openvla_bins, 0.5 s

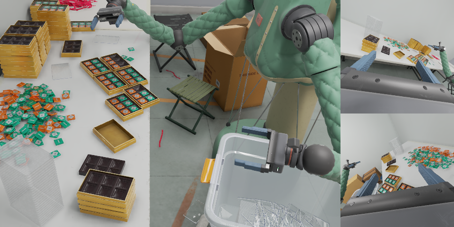R -289 -388 1583, -16 72 -67, -96 3 26, 110. L 211 94 1046, -95 -17 26, 30 -74 60, 110. Camera 924, 5 -79 -61

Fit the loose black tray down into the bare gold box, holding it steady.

128 137 120 133 118 125 255 119 128 130 132 128 118 160
